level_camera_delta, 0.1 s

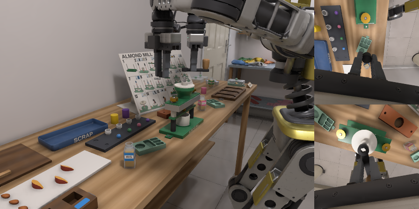R 134 133 859, 0 100 0, 5 0 100, 15. L 16 130 721, 0 100 0, 68 -1 -73, 21. Base. Camera 1193, 0 31 95, 100 0 0

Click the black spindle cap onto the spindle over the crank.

R500502500500500500485 L500500500500500500479 B500500500
